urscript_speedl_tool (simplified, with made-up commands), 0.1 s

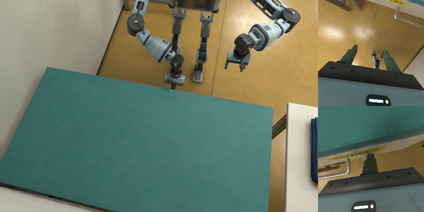R 23 1374 720, -14 84 -53, -97 -1 23, 0. L 363 1206 783, -1 100 -2, -98 -1 22, 75. Base. Camera 2106, -4 91 42, 100 4 0

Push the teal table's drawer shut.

right: speedl(in_tool([0.010, 0.009, 0.007, 0.00, 0.00, 0.00]), a=5)
right: rq_move(255)
left: speedl(in_tool([0.000, 0.000, 0.000, 0.00, 0.00, 0.00]), a=5)
left: rq_move(81)
set_base([0.000, 0.000, 0.00])
